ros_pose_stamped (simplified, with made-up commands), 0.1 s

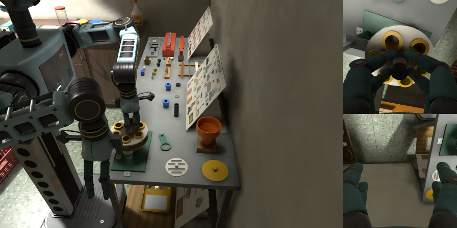R 404 -401 1147, 0 0 -100, 0 100 0, 112, tips 19 -66 131, 19 66 131, -19 66 131, -19 -66 131. L 400 -97 1033, 0 0 -100, 29 -96 0, 10, tips 19 14 130, 19 -12 129, -19 -20 131, -19 20 131. Base. Camera 588 -749 1631, -5 77 -64, 100 6 0
right_pose: {position: {x: 0.4039, y: -0.4008, z: 1.1472}, orientation: {x: 0.001, y: 1.000, z: 0.000, w: 0.000}}
right_gripper: {position: 0.1117}
right_thumb: {thumb_x: 0.0186, thumb_y: -0.0659, thumb_z: 0.1311}
right_index: {index_x: 0.0186, index_y: 0.0658, index_z: 0.1312}
right_middle: {middle_x: -0.0186, middle_y: 0.0658, middle_z: 0.1312}
right_ring: {ring_x: -0.0186, ring_y: -0.0658, ring_z: 0.1312}
left_pose: {position: {x: 0.3996, y: -0.0972, z: 1.0333}, orientation: {x: -0.989, y: -0.146, z: 0.000, w: 0.001}}
left_gripper: {position: 0.0099}
left_thumb: {thumb_x: 0.0186, thumb_y: 0.0143, thumb_z: 0.1297}
left_index: {index_x: 0.0186, index_y: -0.0118, index_z: 0.1290}
left_middle: {middle_x: -0.0186, middle_y: -0.0204, middle_z: 0.1310}
left_ring: {ring_x: -0.0186, ring_y: 0.0198, ring_z: 0.1308}
base: {forward: 0.0000, left: 0.0000, turn_left: 0.000}

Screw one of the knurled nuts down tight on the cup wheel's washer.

right_pose: {position: {x: 0.4038, y: -0.4007, z: 1.1472}, orientation: {x: 0.001, y: 1.000, z: 0.000, w: 0.000}}
right_thumb: {thumb_x: 0.0186, thumb_y: -0.0658, thumb_z: 0.1312}
right_index: {index_x: 0.0186, index_y: 0.0657, index_z: 0.1312}
right_middle: {middle_x: -0.0186, middle_y: 0.0657, middle_z: 0.1312}
right_ring: {ring_x: -0.0186, ring_y: -0.0657, ring_z: 0.1312}
left_pose: {position: {x: 0.3993, y: -0.1098, z: 1.0327}, orientation: {x: -0.983, y: 0.184, z: -0.003, w: -0.002}}
left_gripper: {position: 0.0000}
left_thumb: {thumb_x: 0.0186, thumb_y: 0.0063, thumb_z: 0.1257}
left_index: {index_x: 0.0186, index_y: 0.0012, index_z: 0.1230}
left_middle: {middle_x: -0.0186, middle_y: 0.0006, middle_z: 0.1230}
left_ring: {ring_x: -0.0186, ring_y: -0.0002, ring_z: 0.1228}
